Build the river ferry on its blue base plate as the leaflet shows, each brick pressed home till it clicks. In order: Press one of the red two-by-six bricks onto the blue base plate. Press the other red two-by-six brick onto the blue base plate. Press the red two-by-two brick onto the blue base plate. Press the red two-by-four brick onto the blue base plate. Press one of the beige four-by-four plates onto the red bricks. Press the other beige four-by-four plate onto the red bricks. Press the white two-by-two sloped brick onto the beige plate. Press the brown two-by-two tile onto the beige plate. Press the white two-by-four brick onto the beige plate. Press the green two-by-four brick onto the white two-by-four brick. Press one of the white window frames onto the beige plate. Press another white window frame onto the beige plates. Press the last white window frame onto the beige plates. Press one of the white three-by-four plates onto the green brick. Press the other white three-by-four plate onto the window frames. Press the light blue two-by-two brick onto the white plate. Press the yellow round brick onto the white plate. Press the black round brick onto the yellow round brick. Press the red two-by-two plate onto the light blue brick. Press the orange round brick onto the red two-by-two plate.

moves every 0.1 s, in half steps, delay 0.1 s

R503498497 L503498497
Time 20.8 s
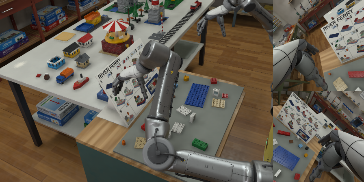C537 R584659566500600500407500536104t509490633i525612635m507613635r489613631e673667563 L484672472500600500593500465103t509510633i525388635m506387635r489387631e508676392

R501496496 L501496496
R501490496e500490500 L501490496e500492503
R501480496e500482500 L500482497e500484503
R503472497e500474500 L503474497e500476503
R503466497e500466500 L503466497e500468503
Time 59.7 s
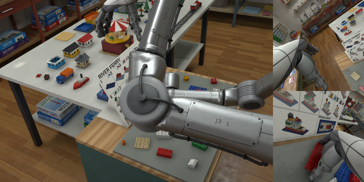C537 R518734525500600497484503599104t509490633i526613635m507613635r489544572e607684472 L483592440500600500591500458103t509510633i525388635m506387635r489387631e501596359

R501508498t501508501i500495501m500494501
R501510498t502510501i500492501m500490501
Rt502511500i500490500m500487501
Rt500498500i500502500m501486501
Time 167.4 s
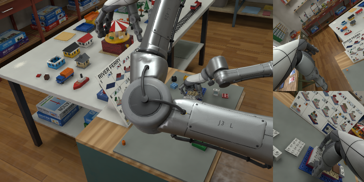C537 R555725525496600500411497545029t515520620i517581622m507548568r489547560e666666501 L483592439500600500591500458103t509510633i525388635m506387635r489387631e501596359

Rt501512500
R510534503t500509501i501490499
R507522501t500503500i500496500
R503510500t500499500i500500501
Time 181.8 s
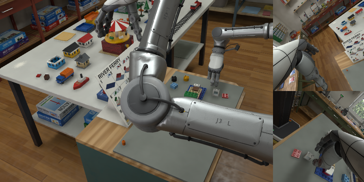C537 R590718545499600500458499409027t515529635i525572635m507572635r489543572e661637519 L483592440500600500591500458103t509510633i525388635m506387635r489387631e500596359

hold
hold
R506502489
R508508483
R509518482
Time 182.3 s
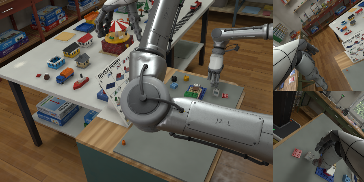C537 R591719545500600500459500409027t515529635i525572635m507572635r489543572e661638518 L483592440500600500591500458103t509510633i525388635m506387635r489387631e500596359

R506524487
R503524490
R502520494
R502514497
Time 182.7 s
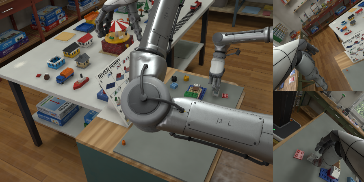C537 R592724542500600500459500409027t515529635i525572635m507572635r489543572e662640517 L483592440500600500591500458103t509510633i525388635m506387635r489387631e500596359

R502510497
R501506496
R500504497t501504500i500499500m500498500
R501502498t501507500i500496500m500495500
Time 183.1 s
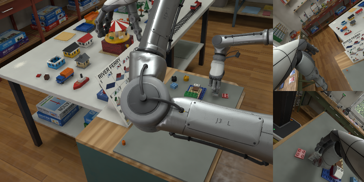C537 R592727542500600500459500409027t515529635i525572635m507572635r489543572e661642517 L483592440500600500591500458103t509510633i525388635m506387635r489387631e500596359

R501502498m500495500
Rt501506500i500496500m500495500
Rt501506500i500496500m500495500
Rt501505500i500496500m500495500
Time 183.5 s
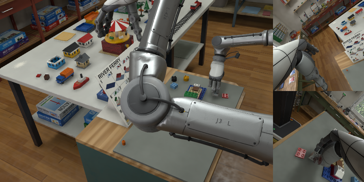C537 R592728542500600500459500409015t516536635i525568635m507567635r489543572e661643517 L483592440500600500591500458103t509510633i525388635m506387635r489387631e500596359

Rt500500499i500498500m500500499
Rt501512495i499495498m500495497r500500498
Rt503524491i498491497m499490495r500500497
R501496496t504532487i498487495m499486494r500500497
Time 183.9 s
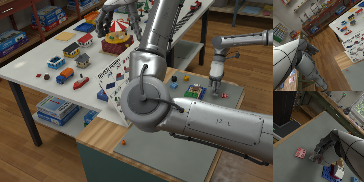C537 R592728542500600500459500409012t516537634i525566635m507566635r489543571e661643517 L483592440500600500591500458103t509510633i525388635m506387635r489387631e500596359

R501486496t503529488i498486495m499486494r500500497
R498474496t503528488m499485493r500500497
R486464499498500499500t503528488r500500497e485482509
R467460497t503528488r500500497
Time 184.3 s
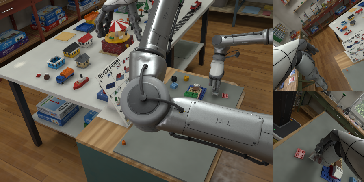C537 R592726542500600500459500409010t517540634i525566635m506565635r489544567e661641517 L483592440500600500591500458103t509510633i525388635m506387635r489387631e500596359

R437456496495502496500t503528488r500501497
R412458495495502493500t503528488r500501497
R400466495495500493500t502528488r500501497
R403476495497500495500t502528488
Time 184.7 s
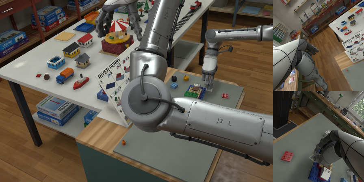C537 R580718542502600497458498409010t517540634i525566635m506565635r489544563e652640519 L483592440500600500591500458103t509510633i525388635m506387635r489387631e500596359

R424488496495500496500t502528488i498485494r500501498
R448496495497500498500t502528488
R472506496t502528488r500502499
R488508496t502528488
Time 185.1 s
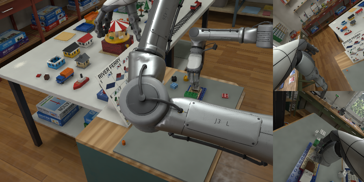C537 R563715542506600493458496409010t517539634i525566635m506565635r489545561e634642518 L483592440500600500591500458103t509510633i525388635m506387635r489387631e500596359

R498506496t502528488
Rt502528488
Rt502528488
Rt502528488
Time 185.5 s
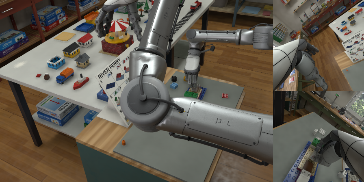C537 R562717542506600494458497409010t517539634i526566635m506565635r489547560e631643518 L483592440500600500591500458103t509510633i525388635m506387635r489387631e500596359

Rt502528488
R503502502t501528488
R505506507502500501500t501528488
R503506505t501528488
R503504502502500501500t501528488
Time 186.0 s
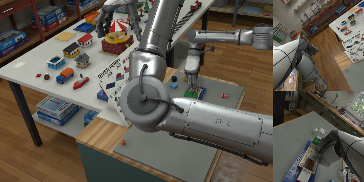C537 R562718543505600494458497409010t517539634i526566635m506565635r489547560e630643517 L483592440500600500591500458103t509510633i525388635m506387635r489387631e500596359

R503502500t501528488m500486494
R502502497t501528488
R507502495502500501500t501528488
R509502492502500504500t501528488
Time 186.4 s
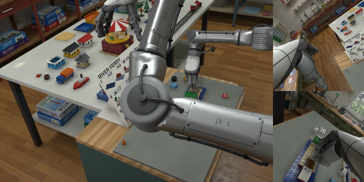C537 R562719544505600494458497409009t517540634i526566635m506565635r489547560e630644517 L483592440500600500591500458103t509510633i525388635m506387635r489387631e500596359

R511504493504500508500t501528488
R509506495505500509500t501528488
R507508495504500508500t501528488
R507514495t501528488
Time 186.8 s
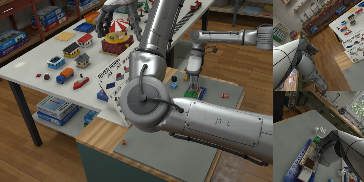C537 R563719543499600498458497409009t517540634i526566635m506565635r489547560e635644518 L483592440500600500591500458103t509510633i525388635m506387635r489387631e500596359

R505516497t501527488
R507520498500500500500t500527488
Rt500527488
Rt499522491
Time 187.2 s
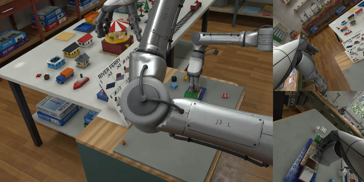C537 R563722543498600498458497409002t518544633i525562634m506563635r489547560e636645517 L483592440500600500591500458103t509510633i525388635m506387635r489387631e501596359

Rt498518493i498491497m500489495
Rt498515494i499492497m500490495
Rt497513495i499493498m500491496
Rt497514495
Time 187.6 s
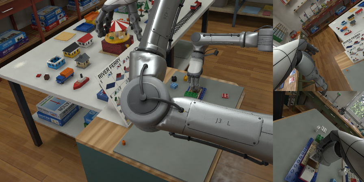C537 R564722543498600498458497409003t517543633i525562634m507563635r489547560e636646517 L483592440500600500591500458103t509510633i525388635m506387635r489387631e500596359

Rt497514495i499494498
Rt497514495
R501496496t497515494
Rt497514494
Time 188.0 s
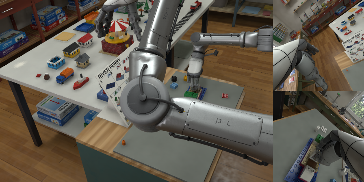C537 R563722543498600498458497409003t517543633i524562634m508563635r489547560e636646517 L483592440500600500591500458103t509510633i525388635m506387635r489387631e500596359

Rt497514494
Rt496514495
Rt498507498i500497499m499496498
Rt500500501i500501500m500500501
R501496496t500499500m500501500
Ri500501500
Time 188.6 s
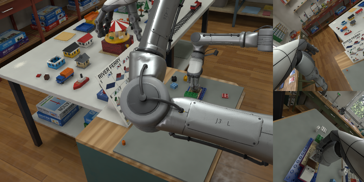C537 R563722543498600498458497409005t517542634i525562634m507564635r489547560e636646517 L483592440500600500591500458103t509510633i525388635m506387635r489387631e500596359

Rt500500499i500501500m500501499
Rt500499499i500502500
Rt499495500i500506500m500505500
Rt499492500i500506500r500498505
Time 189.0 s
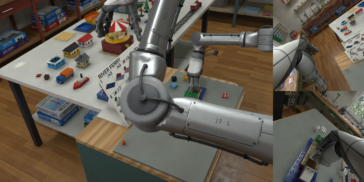C537 R563722543498600498458497409008t517541633i524564634m508565635r489547560e636646517 L483592440500600500591500458103t509510633i525388635m506387635r489387631e500596359

Rt499493501i501505501
Rt499495501i501502501r500499506
R501492496t500502501i501500501m499497500r500498507
R501484496t501504500i500496500m499495500
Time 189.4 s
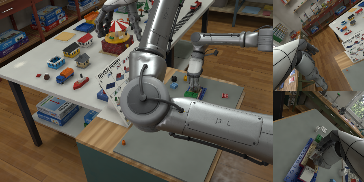C537 R563722543498600498458497409021t516533634i525570635m508570635r489545565e636646517 L483592440500600500591500458103t509510633i525388635m506387635r489387631e500596359

R502474497t501504500i500495500
R502468497i500495500m500497500
R502466497t500504499i500499499e499484507
R503472500501500498500t501511497i499496498m500496498r500501498e498482506
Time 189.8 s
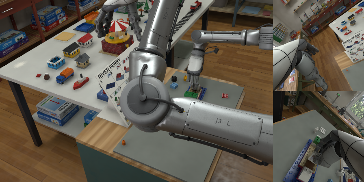C537 R563718543498600498458497409013t516536634i525566635m507565635r489543571e638644518 L483592440500600500591500458103t509510633i525388635m506387635r489387631e500596359

R503480500502502497500t501515495i499495498m500493497r500500497
R503486500504502498500t501512497r500500497
R504494501t500509497m500495498r500500497
R503500500t500508498r500500497
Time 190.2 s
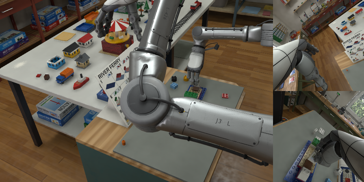C537 R564714543499600500457499410007t517541633i525565635m507563634r489543568e640641519 L483592440500600500591500458103t509510633i525388635m506387635r489387631e500596359

Rt500506498m499496499r500500497
Rt500505498i500497499r500501497
R501498496t499504499m499497499r500501497
Rt499503499i500498500m500498499r500501497
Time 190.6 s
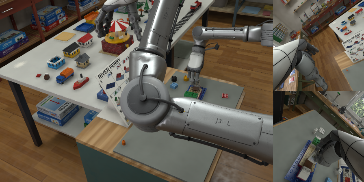C537 R564714544499600500457500410007t517540633i525565635m507564635r489544565e640641519 L483592440500600500591500458103t509510633i525388635m506387635r489387631e500596359

R502498497501500498500t499503499r500501498
Rt499503499
Rt499503499r500501500
R501500496t499503499
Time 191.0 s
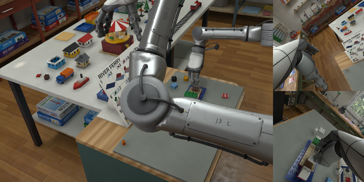C537 R564714544500600500457500410008t517539634i526565635m507564635r489545562e640641519 L483592440500600500591500458103t509510633i525388635m506387635r489387631e500596359

R502504497t499503500i500499500m500499500r500500501
R502508497t499503500r500499502
R501506498t499503500
R501504498t499501499i500499499r500500502
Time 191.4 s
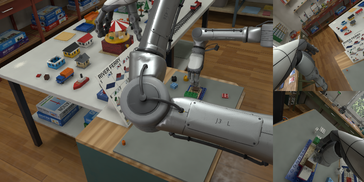C537 R564716544500600500457500409009t517539634i526565635m507564635r489545563e639641519 L483592440500600500591500458103t509510633i525388635m506387635r489387631e500596359

R504500501t499500499i500500499m500499499r500500502
R503500502t499500500r500499503
R505498504t499501500
R503500502t500505499i499498500m500498500
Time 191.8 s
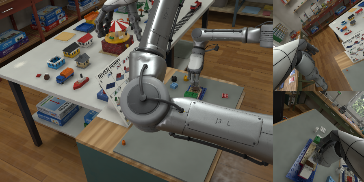C537 R564717545500600500457500410010t516538634i526565635m507564635r489544566e639642519 L483592440500600500591500458103t509510633i525388635m506387635r489387631e500596359

R503498502t500506498r500501498
R502500501t500505498
R501502498t499503499
R504504495t499500500i500499500
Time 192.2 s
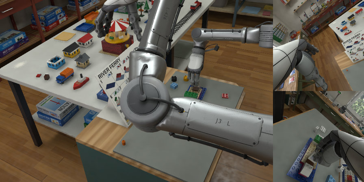C537 R565717546500600500457500410007t517541633i525565635m507564636r489545565e638642519 L483592440500600500591500458103t509510633i525388635m506387635r489387631e500596359

R504504495t499500500
R502504497t499500500r500500501
Rt499500500m500500499r500499502
R501494496t499500500i501500500
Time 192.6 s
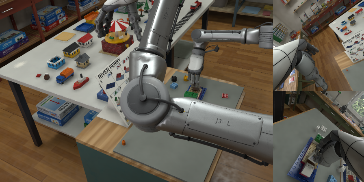C537 R565719546500600500457500410008t517539634i525564635m507563635r489545565e637643518 L483592440500600500591500458103t509510633i525388635m506387635r489387631e500596359

R501488496t499500500i500501500r500499502
R500482497t499500500r500500502
R500478497t499501500m500499500
R500478497t500503500i500499500
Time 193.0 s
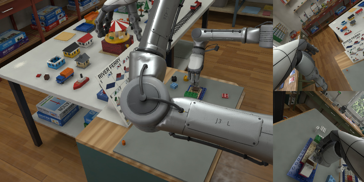C537 R564717546500600500457500410009t517539634i525565635m507564635r489544568e638642519 L483592440500600500591500458103t509510633i525388635m506387635r489387631e500596359

R501486496t500503499m500498500r500500499
Rr500500498
Rt500501500
Rr500500499
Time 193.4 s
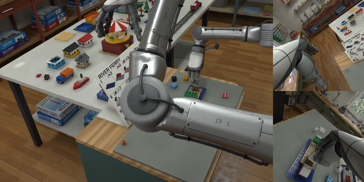C537 R564715546500600500457500410008t517540634i525565635m507563635r489544567e639641519 L483592440500600500591500458103t509510633i525388635m506387635r489387631e500596359

Rt500505499i500497499m500497499r500500501
Rt501514495i499494498m499493497r500501500
Rt502522491i498490496m499489495r500501498
Rt502523490i498489496m499488494
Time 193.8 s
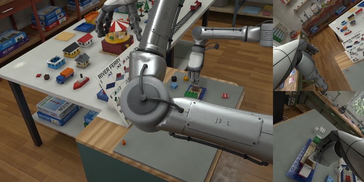C537 R564715546500600500457500410005t517541634i525564635m507563635r489545567e639641519 L483592440500600500591500458103t509510633i525388635m506387635r489387631e500596359

Rt502522491i498489496r500501497
Rt502522491m499487494r500501497
Rt502522490i499489496
Rt502523490r500501497
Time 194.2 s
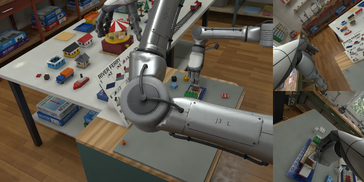C537 R564715546500600500457500410003t517543633i524563634m506562635r489546563e639641519 L483592440500600500591500458103t509510633i525388635m506387635r489387631e500596359

Rt502523490i499488496
R503500500496496502500t501524490m500486493
R503504505489492507500t501524490
R504508511481488511500t501524489
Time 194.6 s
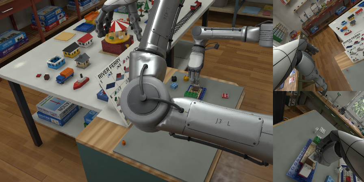C537 R565715546499600498459498409003t517543633i526563635m506562635r489547560e638641519 L483592440500600500591500458103t509510633i525388635m506387635r489387631e500596359

R506514515477486513500t501524489
R504512521482488514500t501524489
R504508514488490509500t501524489e366492466
R506504492492492504500t501523489e381488467
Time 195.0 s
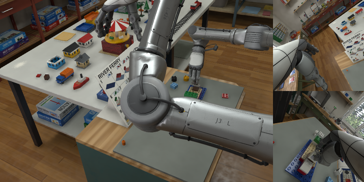C537 R565718551490598484468481407003t517543633i526563635m506562635r489547560e622642516 L483592440500600500591500458103t509510633i525388635m506387635r489387631e500596359

R506506477t501523489i497488495e412486476
R506500482500498497500t501523489e451486487
R507498488t501523490e484498495
Rt501523490e501506498
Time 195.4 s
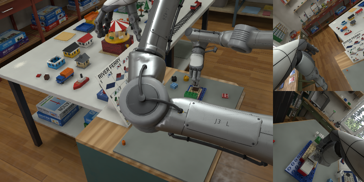C537 R565720549489597480471477407003t517543633i524562634m506562635r489547560e605640512 L483592440500600500591500458103t509510633i525388635m506387635r489387631e500596359

Rt500523490
Rt500523490
Rt500523490
Rt500523490
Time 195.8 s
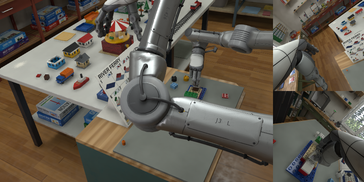C537 R566720549490597480471478407003t517543633i524562634m506562635r489547560e605640512 L483592440500600500591500458103t509510633i525388635m506387635r489387631e501596359

R503494490t500523490m500486492
Rt500523490
Rt499523490
R506496489t499519493i499491497m499489495e487494494
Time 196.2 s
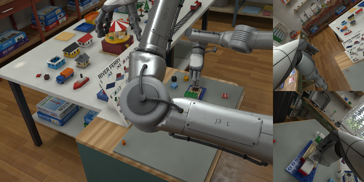C537 R565720549490598480471478407003t517543633i524562634m507562634r489547560e605640512 L483592440500600500591500458103t509510633i525388635m506387635r489387631e500596359

Rt500507498i500497499m499496498e487492494
Rt500500499i500501500m499500500
Rt500500499m500501500
Rt500500499i500501500
